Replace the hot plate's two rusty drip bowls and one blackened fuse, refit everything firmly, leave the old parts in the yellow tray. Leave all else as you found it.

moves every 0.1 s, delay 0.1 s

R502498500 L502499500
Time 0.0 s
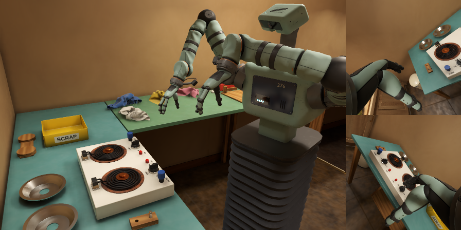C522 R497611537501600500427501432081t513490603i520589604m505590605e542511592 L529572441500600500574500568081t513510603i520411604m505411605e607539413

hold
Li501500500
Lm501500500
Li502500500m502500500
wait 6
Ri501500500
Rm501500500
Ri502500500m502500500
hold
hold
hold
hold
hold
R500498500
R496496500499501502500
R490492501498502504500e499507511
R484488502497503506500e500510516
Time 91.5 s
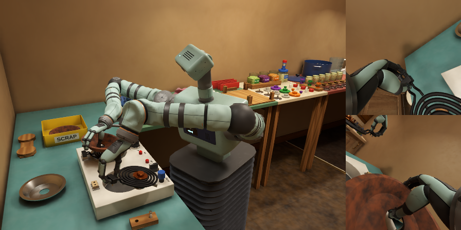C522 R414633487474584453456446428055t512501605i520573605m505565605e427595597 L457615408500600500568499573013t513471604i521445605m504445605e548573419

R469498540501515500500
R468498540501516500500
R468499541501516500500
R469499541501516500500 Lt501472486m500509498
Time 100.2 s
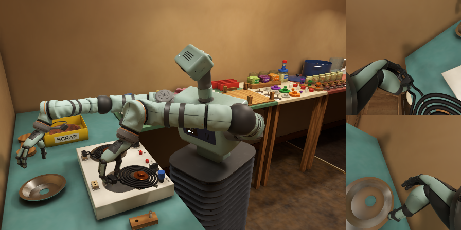C522 R370636457496600494454493412068t512499604i520580605m505580605e417609543 L457615408500600500568499573013t512470604i521445605m504445606e548573419

R510518470500492499500
R505519484500496500500
R502516496
R502508501
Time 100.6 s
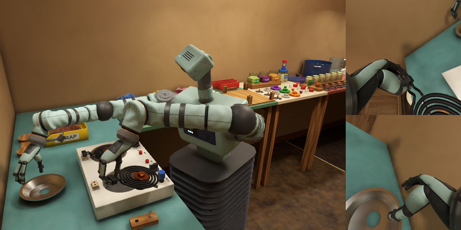C522 R372644448498600495461494408068t512499604i520580605m505580605e420612534 L457615408500600500568499573013t512470604i521445605m504445606e548573419

R502501502499500500500
L502498501
R502498501500500500500
hold
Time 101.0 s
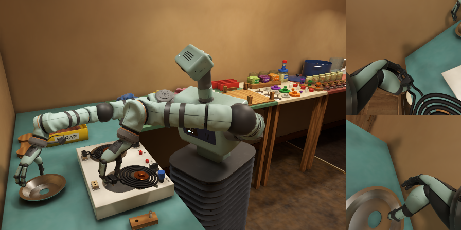C522 R372646448497600494461494408068t512499604i520580605m505580605e420613534 L457615408500600500568499573013t512470604i521445605m504445606e548573419

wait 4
R502498502
hold
R502498502
hold
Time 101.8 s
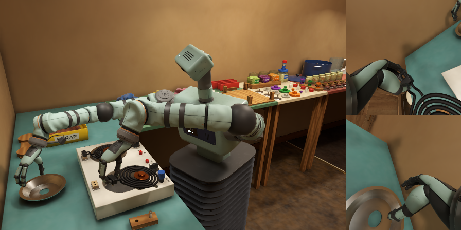C522 R372646448498600494461494408068t512499604i520580605m505580605e420613535 L457615408500600500568499573013t512470604i521445605m504445606e548573419

hold
R502504501
R502511501
R501519501
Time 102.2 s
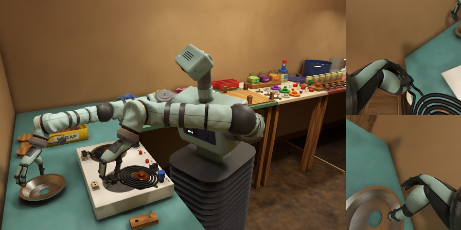C522 R373648448498600494461494408068t512499604i520580605m505580605e420615535 L457615408500600500568499573013t512470604i521445605m504445606e548573419

R501524501
R502521501
R502516501 Lt502473487
R502510500
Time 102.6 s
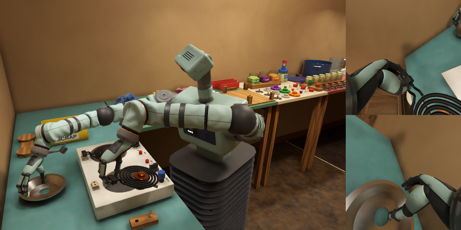C522 R372657448498600494461494408068t512499604i520580605m505580605e420619535 L457615408500600500568499573013t512470604i521445605m504445606e548573419

R501506499
R501506499
R501506498m500498501
R500505497m500497501
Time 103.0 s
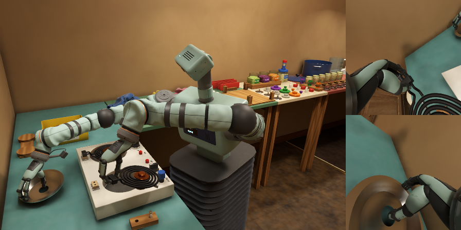C522 R372661448497600494461494408069t512499604i520580605m505581605e421621534 L457615408500600500568500573013t512470604i521445605m504445606e548573419

R500505498t500504500i500497500m500496500
R501505499t500506500i500495500m501500500
R501504499t500506500i500495500m500501500
R502501500t500506500i501500500
